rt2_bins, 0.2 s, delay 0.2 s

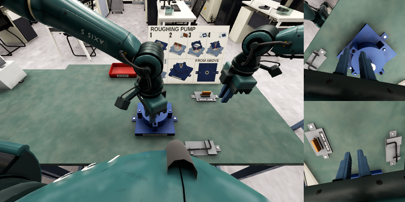R 466 -200 145, 0 0 -100, -99 -17 0, 14. L 339 60 137, -1 0 -100, 78 62 -1, 22. Base. Head 10 49. Camera 106 14 487, 65 11 -75, 17 -99 0

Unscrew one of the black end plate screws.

0 128 128 128 128 128 128 222 133 124 119 128 128 106 205 128 128 128 128 128
